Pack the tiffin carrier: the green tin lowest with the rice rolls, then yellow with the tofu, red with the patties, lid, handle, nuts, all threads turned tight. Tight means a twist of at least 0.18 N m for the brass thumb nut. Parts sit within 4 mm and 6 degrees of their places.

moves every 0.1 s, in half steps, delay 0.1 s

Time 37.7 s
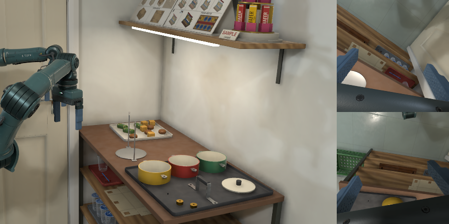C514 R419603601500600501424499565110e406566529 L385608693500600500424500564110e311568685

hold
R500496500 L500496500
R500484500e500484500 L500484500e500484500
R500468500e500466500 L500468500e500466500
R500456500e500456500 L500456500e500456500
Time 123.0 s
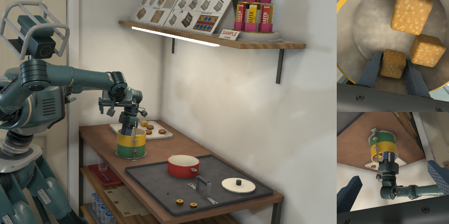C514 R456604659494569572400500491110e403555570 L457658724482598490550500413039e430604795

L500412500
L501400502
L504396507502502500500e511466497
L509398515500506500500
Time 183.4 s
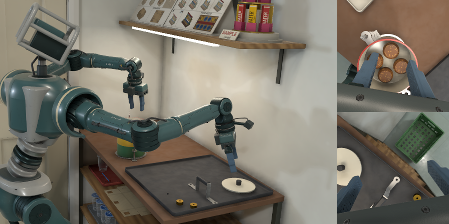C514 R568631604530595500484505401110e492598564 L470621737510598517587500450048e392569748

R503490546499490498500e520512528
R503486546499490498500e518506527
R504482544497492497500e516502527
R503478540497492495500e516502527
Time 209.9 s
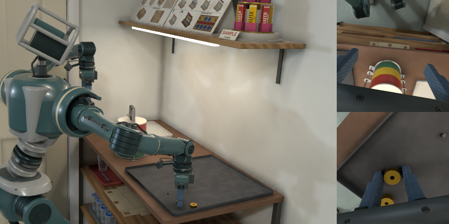C514 R522674603500600500501500600033e476597549 L416604705500600500465500594110e368567760

hold
R500500500500500500495
hold
R500500500500500500495
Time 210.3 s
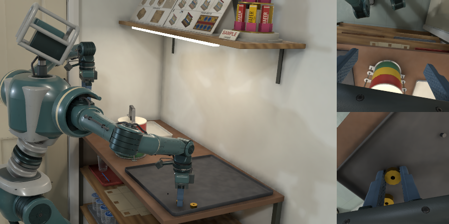C514 R522674603500600500501500600024e476597549 L416604705500600500465500594110e368567760

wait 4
R496472509500496500500
R490446522500490500500
R477442552500478500500
R463452575500468500500
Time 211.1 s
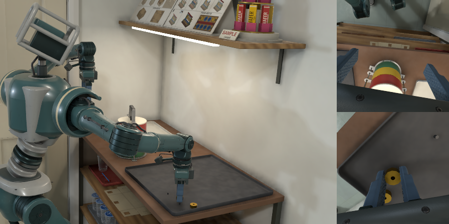C514 R520666606500600500496500600024e476596549 L416604705500600500465500594110e368567760

R455456590500462500500
R453456591500462500500
R455456592500462500500
R455456592500460502500
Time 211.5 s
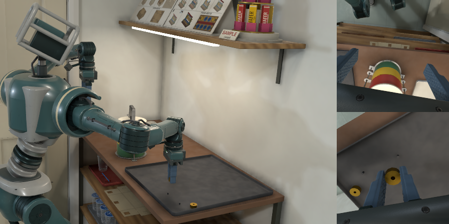C514 R511657625500600500469500595024e486596558 L416604705500600500465500594110e368567760

R455456592500460502500
R455456590502462500500e552482572 Le500500500
R455456592502462500500
R455456590500462500500
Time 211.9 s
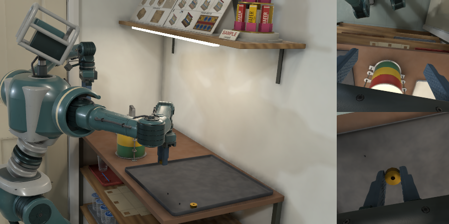C514 R501647645500600500443500582024e497592573 L416604705500600500465500594110e368567760

R455458590500460502500
R455456590502460500500
R455456592502462500500
R453456591500462500500e517468607
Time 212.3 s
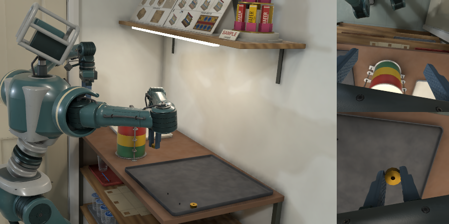C514 R492638665500600500421500561024e505587594 L416604705500600500465500594110e368567760

R455456590500462500500e507464605
R455456590500462500500e500466601
R455458590502462500500e492472601
R455458590502462500500e484474599
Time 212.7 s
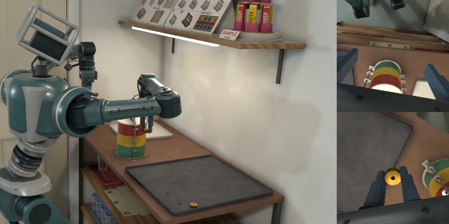C514 R482628684500600500407500536024e506580617 L416604705500600500465500594110e368567760

R456458588500462500500e476474599
R456456588500462500500
R462464573500468500500
R473474553502476500500
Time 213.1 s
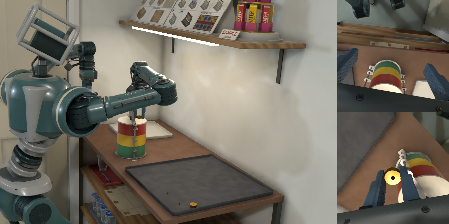C514 R473619703500600500400500509024e500575637 L416604705500600500465500594110e368567760

R487486528502488500500
R496496509500496500500
hold
hold
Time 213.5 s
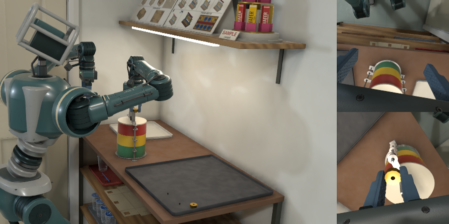C514 R470616709500600500400500501024e498574641 L416604705500600500465500594110e368567760

R501520496
R501540494
R501546496
R500540498
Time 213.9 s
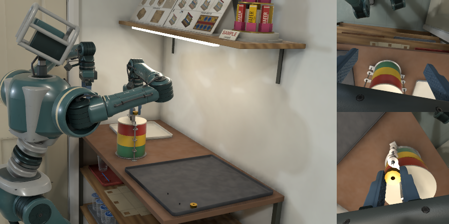C514 R471622708500600500400500501024e499578640 L416604705500600500465500594110e368567760

R500524498
hold
hold
hold
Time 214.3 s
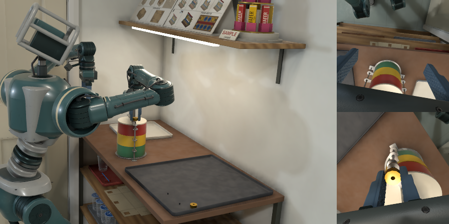C514 R471626708500600500400500501024e500579640 L416604705500600500465500594110e368567760

R500502500
R500506500502500500500
R500510500
R500510500
R500508502
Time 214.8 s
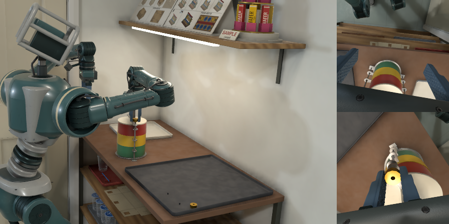C514 R471628708500600501400500501024e500580640 L416604705500600500465500594110e368567760

R500508502
R500510500
R500510500
R500508500
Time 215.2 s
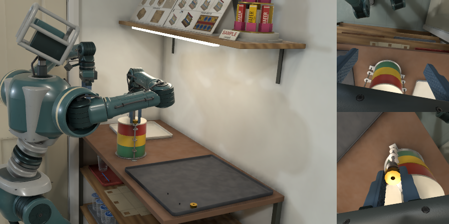C514 R471630708500600501400500501024e500581640 L416604705500600500465500594110e368567760

hold
R500500500
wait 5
R500500500500508500490
R500500502500546500500
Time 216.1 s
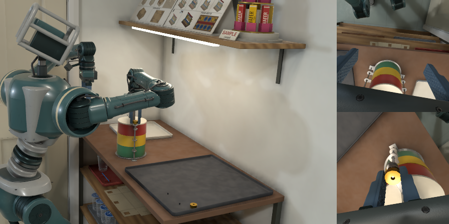C514 R471630708500600501400500503024e500581640 L416604705500600500465500594110e368567760

R500500502500588500500
R500500502500608500500
R500500502502612499500e496482501
R500500502502612499500
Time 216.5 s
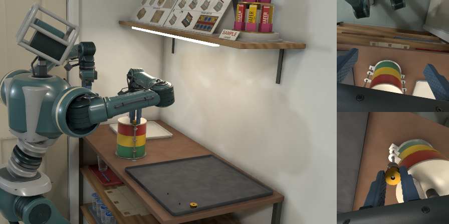C514 R471630708500600500427500569023e500579640 L416604705500600500465500594110e368567760

R500500502502612499500
R501500502502614499500
R501500502502612499500e496484499
R501502502502612499500
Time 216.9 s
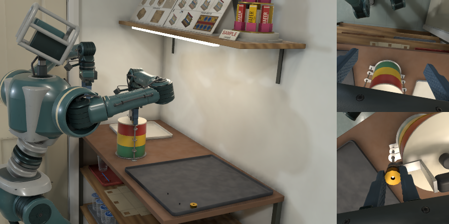C514 R471630708500600500502500600023e499576640 L416604705500600500465500594110e368567760

R501502502502612499500
R501502502502614499500
R502502500502612499500e495480497
R504502501503614497500
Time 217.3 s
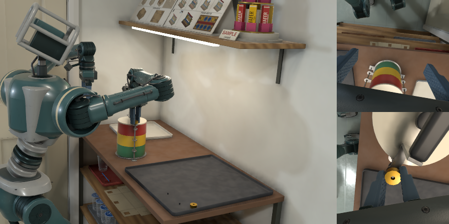C514 R471630708499600500575501566023e499573639 L416604705500600500465500594110e368567760

R504502501503614497500
R504502501501612496500
R504502501500612498500
R504502499501612496500e493476496
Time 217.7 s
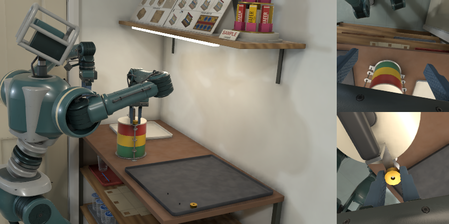C514 R471630708499600500599501489023e498570639 L416604705500600500465500594110e368567760

R504502499501612496500
R504502499501614496500
R502502499501614496500
R503502497501612496500e488472499
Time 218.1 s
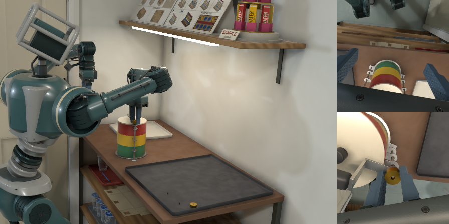C514 R471630708499600501559501419023e496566639 L416604705500600500465500594110e368567760

R503502497500614498500
R503502497500614498500
R503502497500612498500
R503502497500612498500
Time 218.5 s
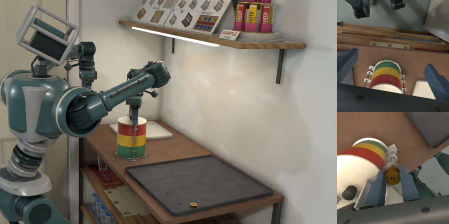C514 R471630708499600501480500402023e494561638 L416604705500600500465500594110e368567760

R503502497500606498510
R503502497500566498500
R500502498500524498500
hold
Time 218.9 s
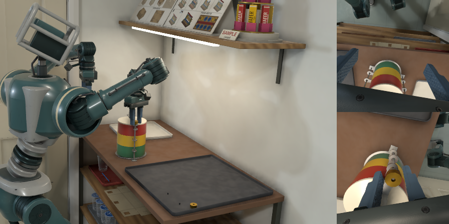C514 R471630708500600501435500424033e492558638 L416604705500600500465500594110e368567760

R500500502500494500500
R500498502500456500500e502504500
R500500500498416500500
R500500500498396501500
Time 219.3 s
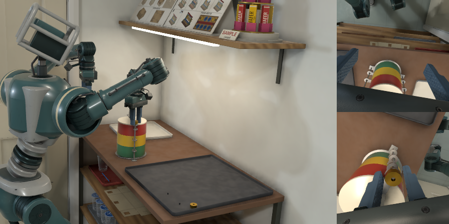C514 R471630708500600500461500408033e493559639 L416604705500600500465500594110e368567760

R500500500500394502500
R500500502500394500500
R500500502500392500500
R500500502498394501500
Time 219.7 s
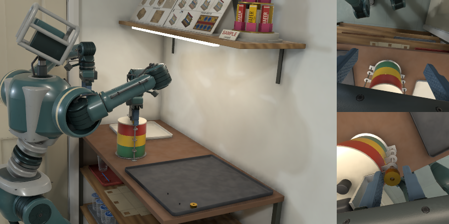C514 R471630708500600501538501408033e496565638 L416604705500600500465500594110e368567760

R500500500498396501500e506514501
R500500500500394500500
R500500502500392500500
R500500502498392500500
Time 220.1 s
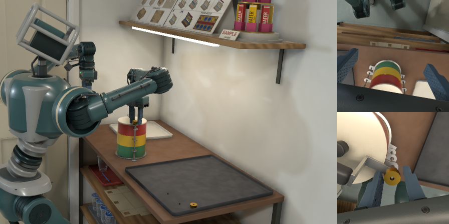C514 R471630708500600501592500462033e497568639 L416604705500600500465500594110e368567760

R500500502498394501500
R498500500500394502500
R498500500500394502500e504512499
R500500500498394500500
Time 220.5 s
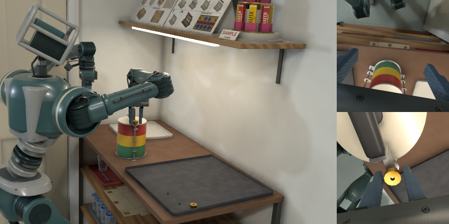C514 R471630708500600500592500538033e498572639 L416604705500600500465500594110e368567760

R500500502498394500500
R498500500500394502500
R500500498500394502500
R500500500500394500500
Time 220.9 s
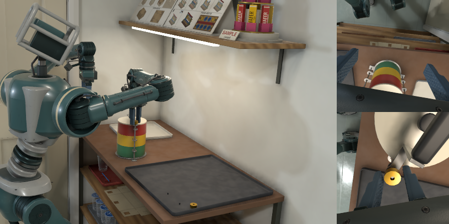C514 R471630708500600500538500592033e499576639 L416604705500600500465500594110e368567760

R498500500498394500500e501508502
R498500500498392500500
R498500500500394500500
R500502500500394502500
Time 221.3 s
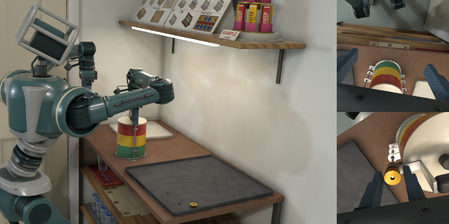C514 R470630708500600501461499592033e500578640 L416604705500600500465500594110e368567760

R500500498498394501500
R500500500498392500500e499504504
R500500500498394500500
R500500500500394500500
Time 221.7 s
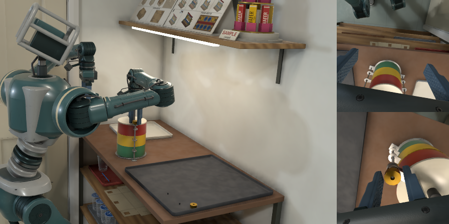C514 R471630708500600500407500538033e500580640 L416604705500600500465500594110e368567760

R500500498500400500500
R502500499498436500500
hold
hold
